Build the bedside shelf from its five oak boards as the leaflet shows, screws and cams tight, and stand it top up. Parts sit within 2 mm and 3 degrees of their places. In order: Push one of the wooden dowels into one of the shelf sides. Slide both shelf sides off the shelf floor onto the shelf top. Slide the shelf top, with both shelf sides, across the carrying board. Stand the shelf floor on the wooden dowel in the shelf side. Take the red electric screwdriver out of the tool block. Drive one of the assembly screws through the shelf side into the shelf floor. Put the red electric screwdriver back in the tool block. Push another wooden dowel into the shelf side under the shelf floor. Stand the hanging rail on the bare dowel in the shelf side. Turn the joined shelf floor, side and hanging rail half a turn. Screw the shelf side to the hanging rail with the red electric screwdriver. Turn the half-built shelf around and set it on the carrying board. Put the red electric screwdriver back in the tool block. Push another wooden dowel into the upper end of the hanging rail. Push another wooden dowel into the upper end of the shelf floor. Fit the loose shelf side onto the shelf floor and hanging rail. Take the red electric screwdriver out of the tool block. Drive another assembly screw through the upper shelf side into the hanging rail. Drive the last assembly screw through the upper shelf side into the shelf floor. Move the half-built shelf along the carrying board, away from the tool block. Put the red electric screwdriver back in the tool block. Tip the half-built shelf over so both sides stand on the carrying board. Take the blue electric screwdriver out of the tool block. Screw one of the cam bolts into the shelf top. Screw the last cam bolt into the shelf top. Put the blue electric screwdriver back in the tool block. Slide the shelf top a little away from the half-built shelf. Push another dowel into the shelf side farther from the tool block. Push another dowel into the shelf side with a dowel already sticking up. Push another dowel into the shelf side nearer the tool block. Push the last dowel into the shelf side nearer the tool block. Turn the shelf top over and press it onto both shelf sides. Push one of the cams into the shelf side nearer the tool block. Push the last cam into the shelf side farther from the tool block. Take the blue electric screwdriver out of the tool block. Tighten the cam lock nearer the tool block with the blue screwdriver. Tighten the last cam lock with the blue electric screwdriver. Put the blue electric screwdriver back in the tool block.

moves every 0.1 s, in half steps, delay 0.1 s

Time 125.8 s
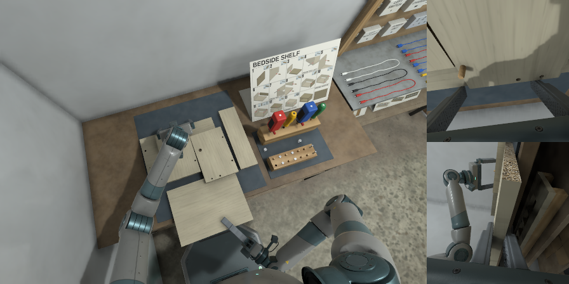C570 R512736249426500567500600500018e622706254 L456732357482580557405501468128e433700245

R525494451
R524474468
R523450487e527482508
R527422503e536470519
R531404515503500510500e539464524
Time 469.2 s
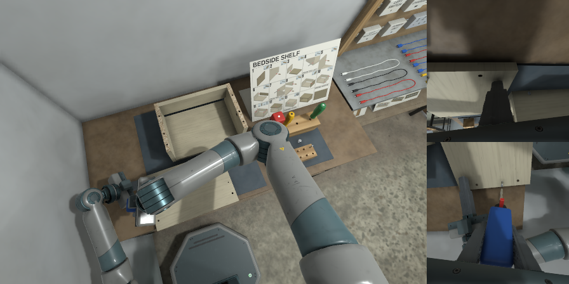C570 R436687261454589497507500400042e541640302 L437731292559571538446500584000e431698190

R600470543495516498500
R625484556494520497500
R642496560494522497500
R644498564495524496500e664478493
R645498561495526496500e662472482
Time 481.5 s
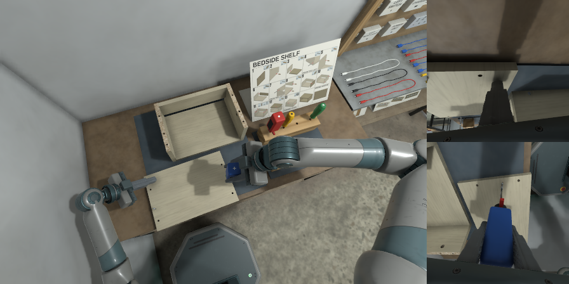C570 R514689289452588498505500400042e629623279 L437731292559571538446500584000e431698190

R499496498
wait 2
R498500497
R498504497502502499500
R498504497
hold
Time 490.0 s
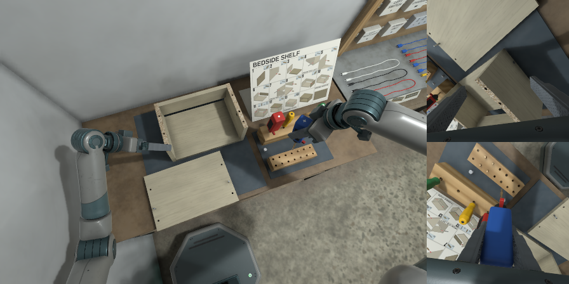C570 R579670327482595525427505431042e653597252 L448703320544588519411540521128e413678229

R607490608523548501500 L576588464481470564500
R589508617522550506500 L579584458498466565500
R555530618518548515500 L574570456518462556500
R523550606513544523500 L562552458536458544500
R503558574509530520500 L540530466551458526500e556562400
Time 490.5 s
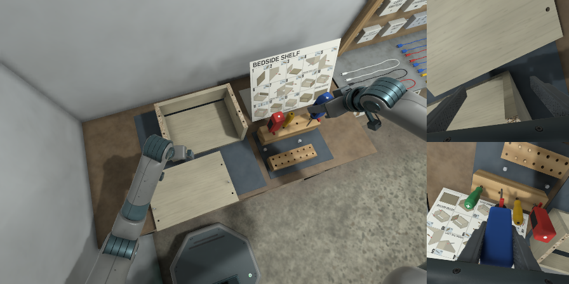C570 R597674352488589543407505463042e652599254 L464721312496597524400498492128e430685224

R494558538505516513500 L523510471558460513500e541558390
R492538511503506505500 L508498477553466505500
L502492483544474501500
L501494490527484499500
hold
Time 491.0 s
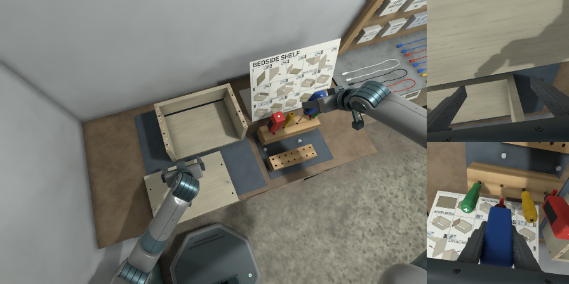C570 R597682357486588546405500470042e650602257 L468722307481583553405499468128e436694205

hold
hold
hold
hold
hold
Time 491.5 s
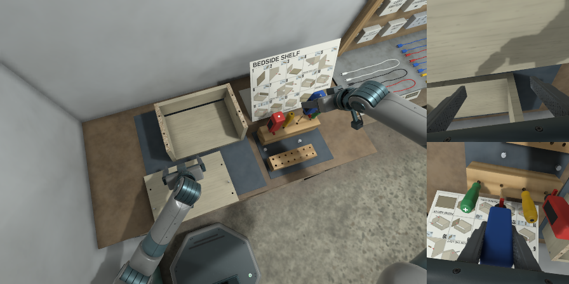C570 R596683358486588546405500470042e650602257 L468722308481582554406500467128e436695204

R499494494 L498498497
hold
R500494496
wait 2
R501508497 L495514507
R501526497 L489532518
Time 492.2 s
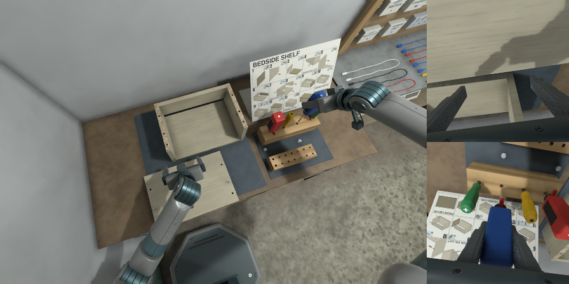C570 R597682357486588546405500470042e650602257 L468722308481582554406500467128e436695204

R501546497 L487548526
R501558497 L486550528
R498564497501500502500 L490546519
R500562496e490516515 L496536505
R500552496 L501522490502504499500
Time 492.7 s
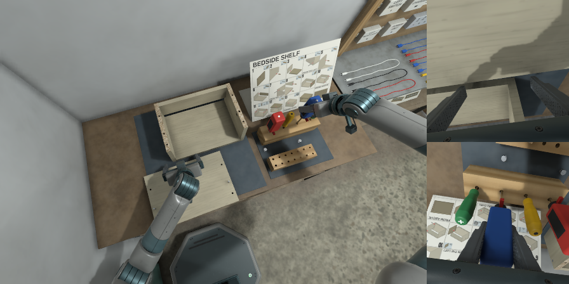C570 R597694358485588546405500470042e649606259 L466732313481582554406500467128e436694205

R498540497 L504510479500506500500
R498524497 L509510463
R498510497500500500516 L513508449
L515508441e499510466
R498492497 L517506436e498510464
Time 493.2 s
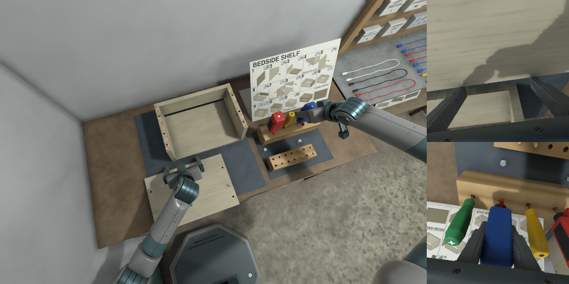C570 R597702358485588546405500470042e648608260 L467733308482581556405501469128e435696199

R498472497 L518506437
R498446497 L516506443
R500418496 L509506458
R498396497 L504502475
R499386494499500498500 L500484491
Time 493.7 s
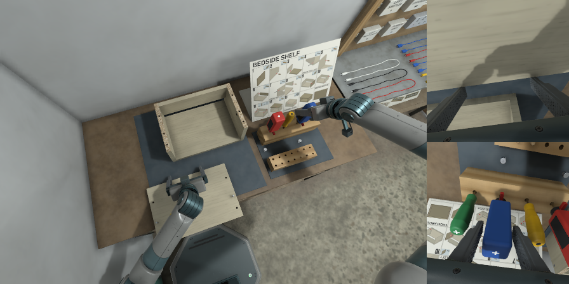C570 R597692357485587546405500470058e650604258 L470733298482581556405500469128e435698193

R499390487 L499460498
R502432446495502496500 L498426501
R506484405493502492500 L496404497501502502500e504490535
R506544384491502492500 L491396480504510516500e492492530
R503582383491500492460 L483400461506518531500e474492524
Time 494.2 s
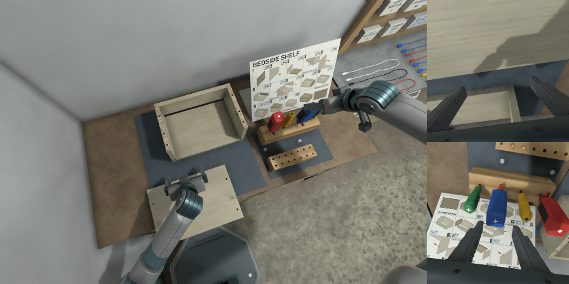C570 R598678347489589544404502471058e654597249 L470721298482581555405500470128e435697197

R500606394488498495460 L458416457505522550500
R500614399486498499481 L429432467501520564500e460490523
R502612402484498500500 L398446482495516572500e475494509
R503604407484498500500 L376454496490510572500e491500496
R499586420487498501500 L361458510487502567500e506504483
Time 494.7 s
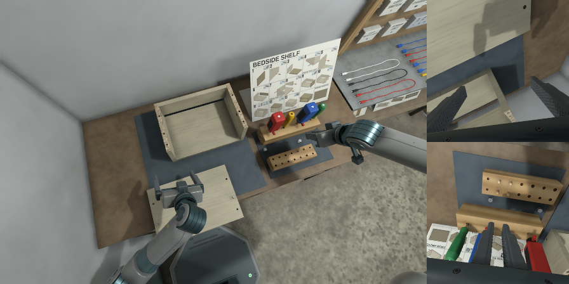C570 R599701325491593535405502470017e655598246 L457704292460569560409461484128e428695199

R495566438489500501500 L351462520486496556500e519508478
R495538462 L347468529487490535500e541510479
L348476535489484513500e540506498
L354484534492476486500e521496525
L366486532496472464500
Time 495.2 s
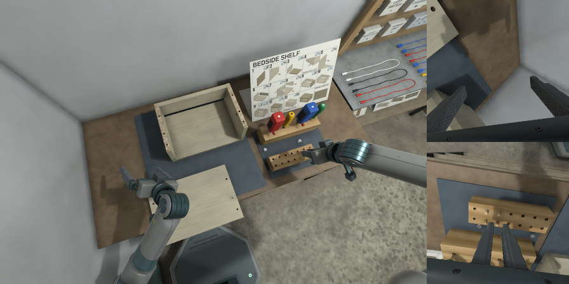C570 R599712315490595530405500470017e655599247 L425697297439561550425435486128e433697197

L385490519504474445500
L408492504509478435500
L429494476516484431500
L444492454522490433500
L457494439522496446500
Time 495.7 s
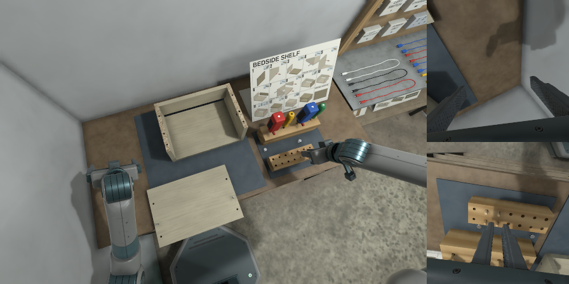C570 R599712315490595530405500469017e655599247 L404696299463581545408474471128e431695201

L468492440521500460500e475514439
L481494458514502476500e473508453
hold
L497498495
hold
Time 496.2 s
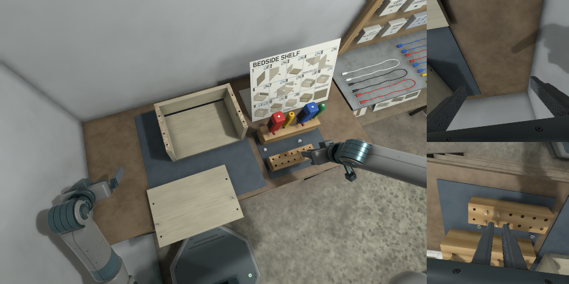C570 R599712315490595530405500470017e655599247 L399695290483582555405501469128e427697193

hold
hold
hold
R500518496
R500540496
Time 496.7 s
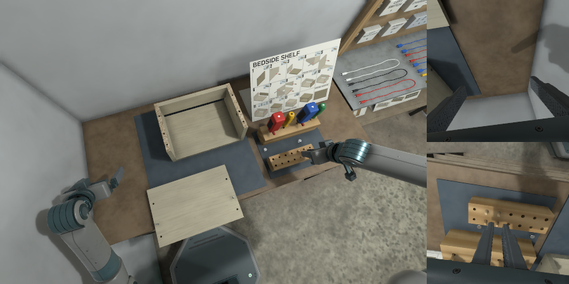C570 R599712315490595530405500470017e655600247 L399695290483582555405500469128e427697192

R498554497499498498500
R498550497
R499540498
R498532497
R498520497
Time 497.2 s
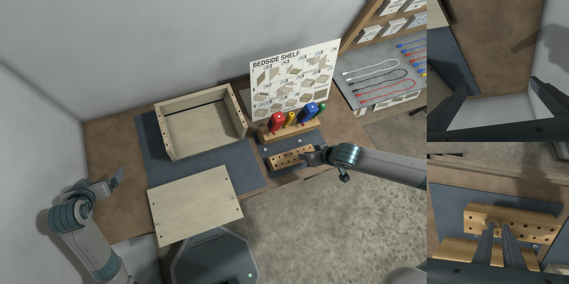C570 R599723315491595529405500469017e653605251 L399695290483582555405500469128e427697193

hold
hold
hold
R499496498500500500484
hold
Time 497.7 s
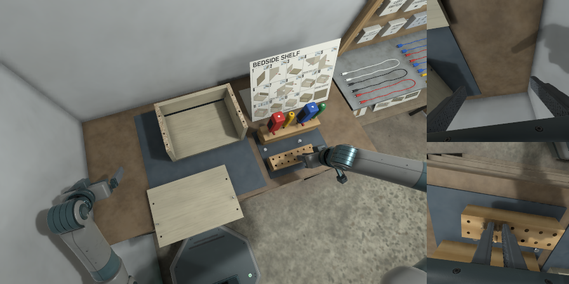C570 R599725315491595529405500469015e653606251 L399695290483582555405500469128e427697192

hold
R498498497
hold
R498498497
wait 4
R500498500
hold
hold
R499498498
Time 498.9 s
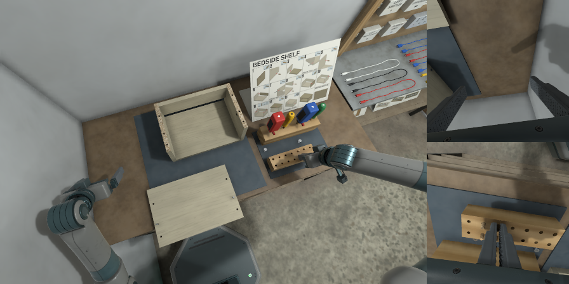C570 R599725315491595529405500469006e653606251 L399695290483582555405500469128e427697192

hold
hold
R499474498
R499448498
R499420498
R493408499
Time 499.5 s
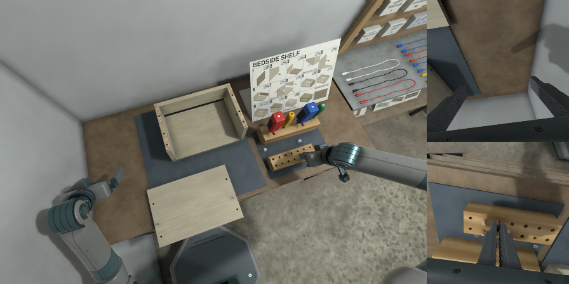C570 R599718315491595529405500469006e654602249 L399695290483582555405500469128e427697192

R467408507501496502500
R436414517502490503500
R404420529500484504500
R380422535501478506500
R366426539499476507500
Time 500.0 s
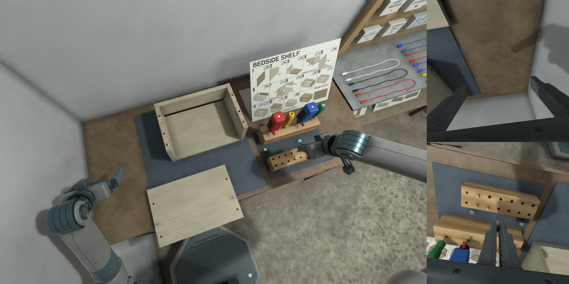C570 R585700320486595529408498461006e653601251 L399695290483582555405500469128e427697192

R361430539500474509500e456534577
R357438539500474509500
R354444539501474506500
R353454537499474507500
R351460538498474505500
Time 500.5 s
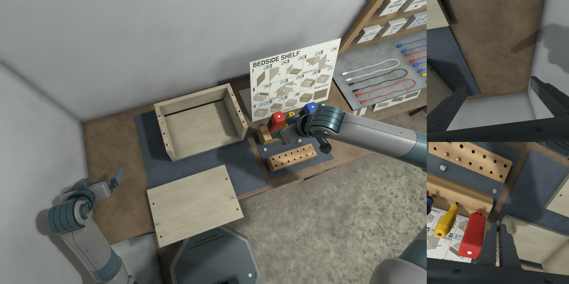C570 R553687329475594524417493444006e642609269 L399695290482582555405500469128e427697193

R350470539498474505500
R347476538500474504500e397530602
R346482536499474503500
R347484538501476502500
R348486535500476500500
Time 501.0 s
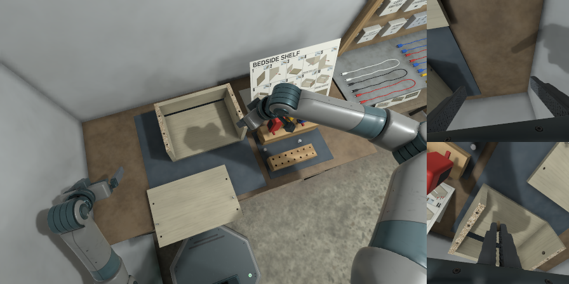C570 R520682337469593517430490429006e619616291 L399695290482582555405500469128e427697193

R349486537502478499500
R349488534502480499500
R348492533503480498500
R348500533504482495500e348504556
R348506533506484494500e343500547
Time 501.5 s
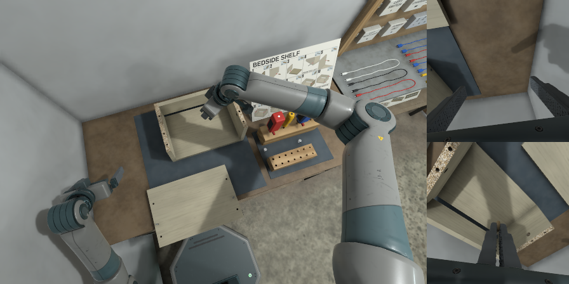C570 R487681345468594512443491418006e588619306 L399695290482582555405500469128e428697193

R350514532506484494500e339502536
R353522528506486494500e336508523
R359530527508488493500e337510512
R369536524508490493500e342510502
R392536520508492493500e365508493
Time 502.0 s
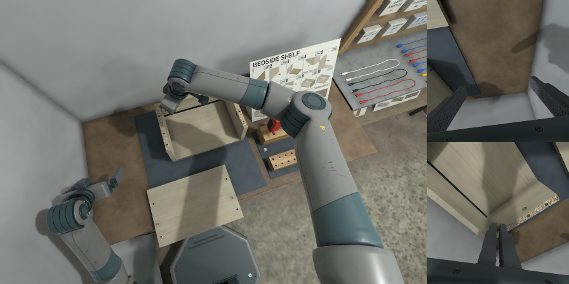C570 R455686352472595512452496413006e553620311 L398695290483582555405500469128e428697192

R418530514507494496500e396506490
R454518508
R483508503503498501500
hold
R504498500
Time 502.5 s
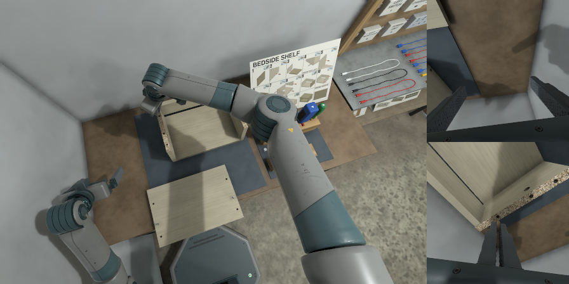C570 R444691354473595513454499411006e540621309 L398695290483582555405501469128e428697192

hold
hold
hold
hold
R503498498
hold
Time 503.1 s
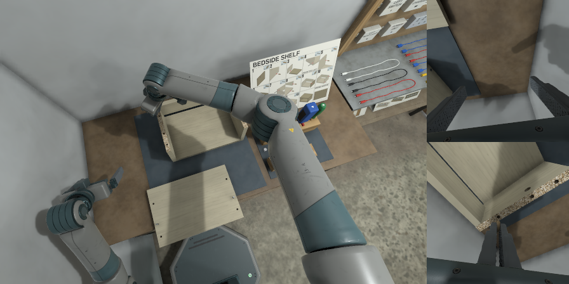C570 R444691354473595513454499411006e540621309 L398695290483582555405501469128e428697192

hold
hold
R501510497
R501522497502500499500
R501528497
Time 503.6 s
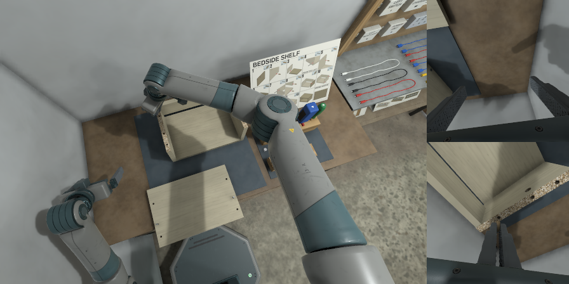C570 R444692354473595513454499411006e540622309 L398695290483582555405500469128e428697192

R501524497
R502520499
R501518497
R500520500
R500524500
